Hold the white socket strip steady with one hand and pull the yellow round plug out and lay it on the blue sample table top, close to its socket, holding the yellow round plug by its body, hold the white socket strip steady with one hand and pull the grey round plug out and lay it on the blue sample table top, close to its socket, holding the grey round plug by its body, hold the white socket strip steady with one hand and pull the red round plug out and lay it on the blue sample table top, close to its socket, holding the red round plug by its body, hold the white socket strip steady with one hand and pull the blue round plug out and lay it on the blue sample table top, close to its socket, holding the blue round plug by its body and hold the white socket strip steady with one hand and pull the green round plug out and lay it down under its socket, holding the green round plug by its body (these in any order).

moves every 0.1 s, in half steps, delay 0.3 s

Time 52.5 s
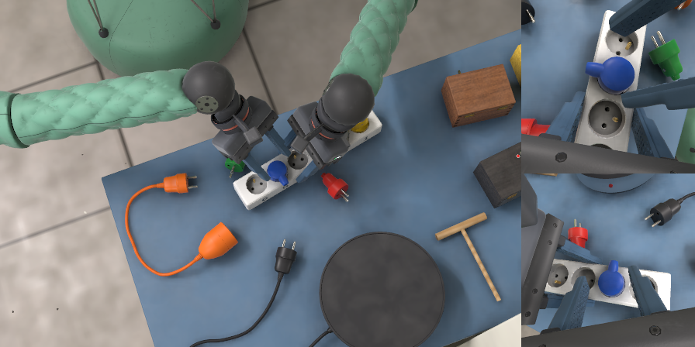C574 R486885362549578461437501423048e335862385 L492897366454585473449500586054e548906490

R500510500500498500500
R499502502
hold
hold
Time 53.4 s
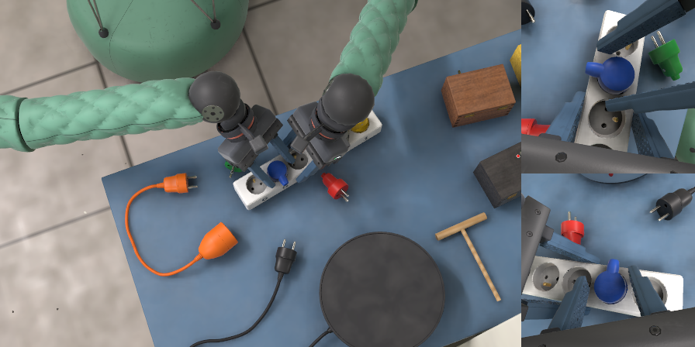C574 R487891361549578461437500422040e335865386 L492897366454585473449500586054e548906490

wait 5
R499494502 L499504502
R499490502 L499508502
R499484502 L499514502
R499478502 L497518501
R499470502
R499462502
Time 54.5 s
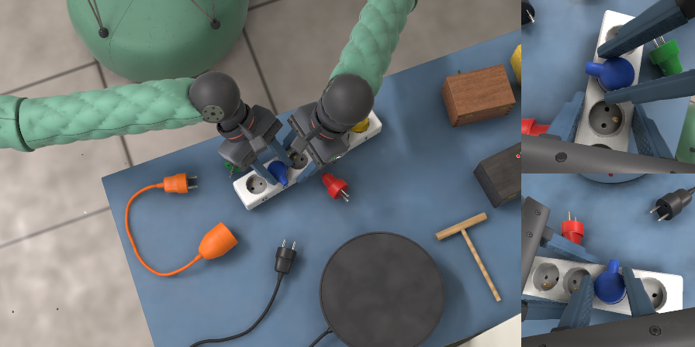C574 R487891361549578461437500422035e335865386 L492897366455585473449500586054e548906490

R497456501
R497464503
R497490501
R500500500
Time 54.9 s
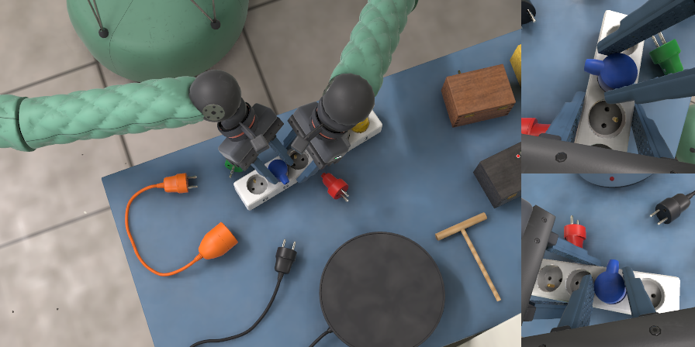C574 R487885361549577460437500422035e336862385 L492897366455585473448500586054e548906490

hold
L497518501
hold
hold
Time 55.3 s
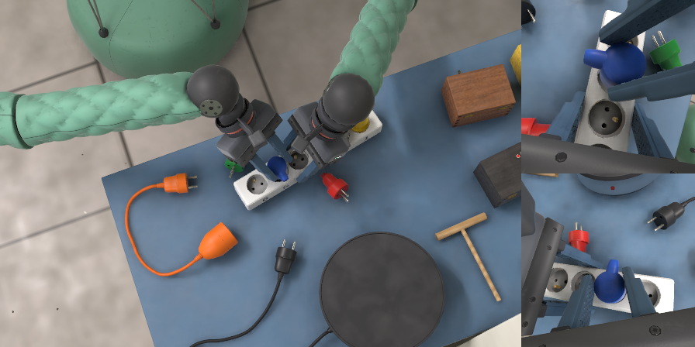C574 R487884361549578461437500422035e336862385 L492897366455585473448500586054e548906490

R499498502
hold
R501498503
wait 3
R497490501
R497482501
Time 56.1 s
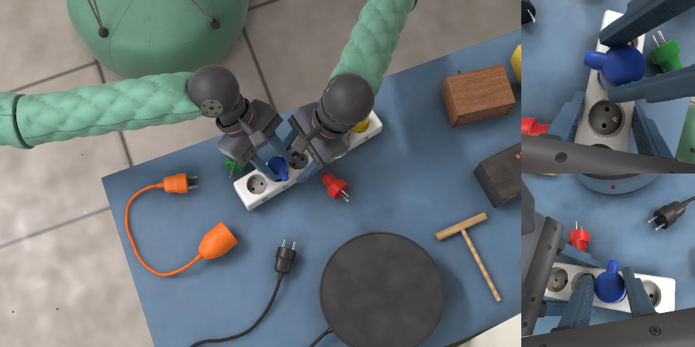C574 R487884361549578461437500422035e336862385 L492897366455585473448500586054e548906490

R498470499e505484498
R499464497501500503500 L497516501
R489466489511500506500 L497512501
R482482480521500512500 L497508501
R472492468528500517500 L497506501
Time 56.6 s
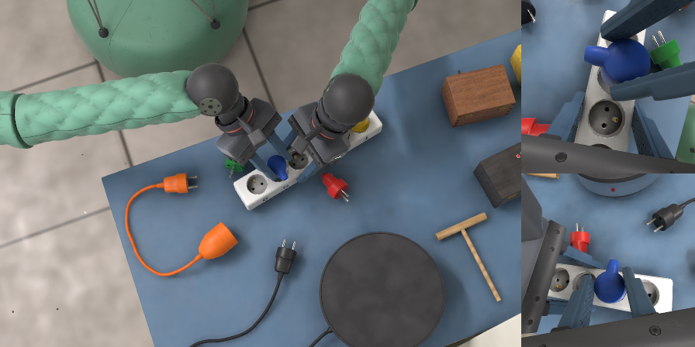C574 R487881361549578461437500422035e336858385 L492897366455585473448500586054e548905490

R471496459533500519500 L497502501
R473500453535500522500 L497500501
R482502452535500522500
R500502460533500521500
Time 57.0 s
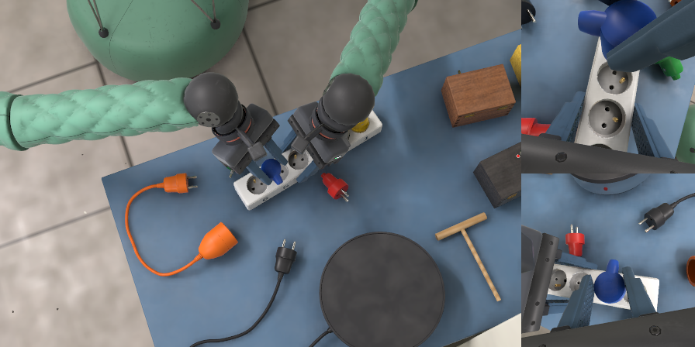C574 R483878356541587473437506423035e338855384 L492897366455585473448500586054e548905490

R515506465535500522500
R536520479535500522500
R549536489535500522500
R557546502535500522500
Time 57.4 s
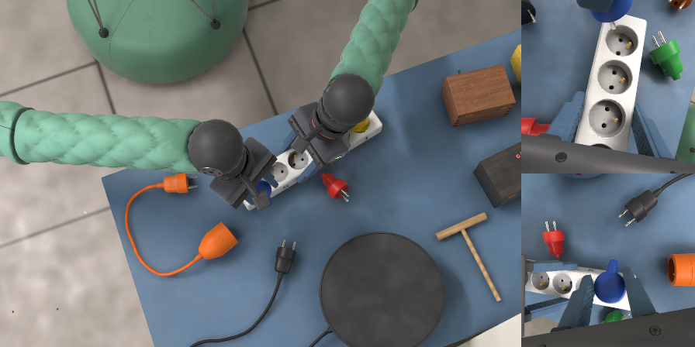C574 R481879346528596496436516425035e350851384 L492897366455585473449500586054e548905490

R552546509533500521500
R543542512528500517500
R528536511521500512500
R514530508512500507500 L496498500
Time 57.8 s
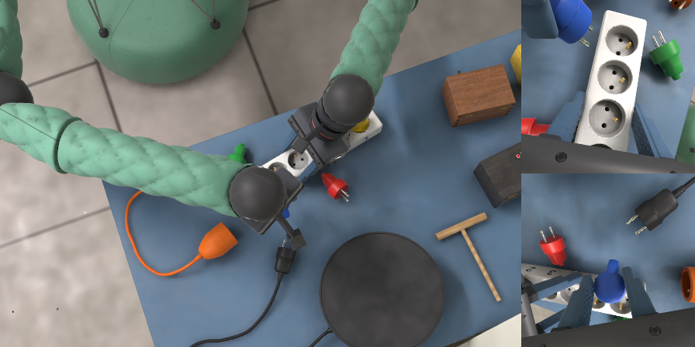C574 R491887344513597522432525430035e374852387 L492897366455585473449500586054e548905490

R505526504
R498520499
R497514501
R497510503
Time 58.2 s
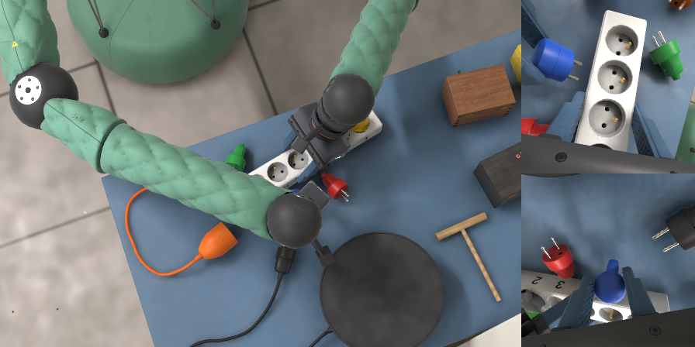C574 R497895346505594535430528434035e384854390 L492897366455585473449500586054e548905490

L497498503
R497500501
hold
R499498502
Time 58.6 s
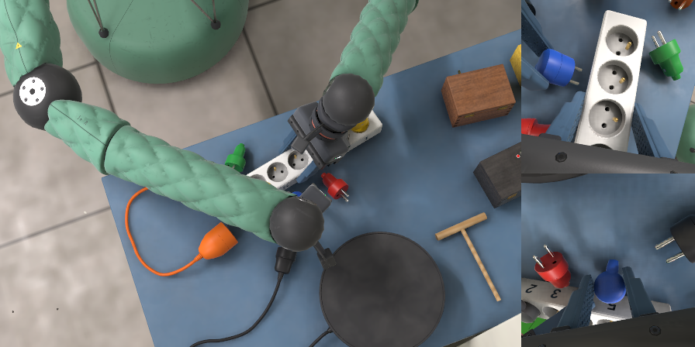C574 R497898346505594534430528434035e384856390 L492897366455585473449500586054e548905490

hold
R497498503500500500513 L497498501500500500515
hold
hold
hold
